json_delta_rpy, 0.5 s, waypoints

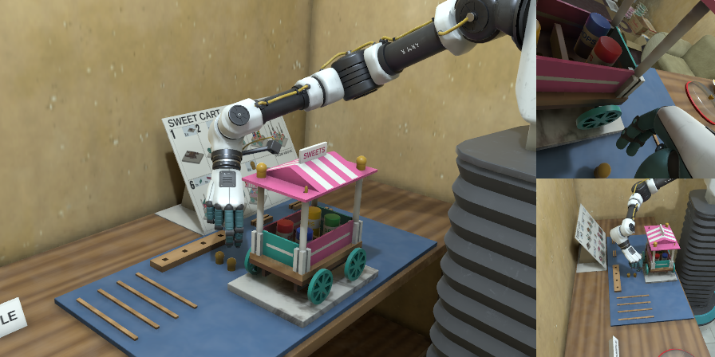R 329 -499 88, 0 0 -100, 58 82 0, 36, tips 15 22 125, 24 72 126, 6 73 125, -10 41 66, -22 39 60. Base. Camera 979 381 617, -60 -72 -34, -77 63 3

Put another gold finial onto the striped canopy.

{"arm": {"position": {"x": 3.7, "y": 0.4, "z": -6.4}, "rotation": {"roll": -0.1, "pitch": 0.2, "yaw": 0.0}, "middle": {"middle_x": 0.0, "middle_y": 0.1, "middle_z": 0.0}, "ring": {"ring_x": -0.1, "ring_y": 0.1, "ring_z": -0.4}, "little": {"little_x": 0.2, "little_y": 0.0, "little_z": 0.1}}, "base": {"forward": 0.9, "left": 0.1, "turn_left": 0.0}}
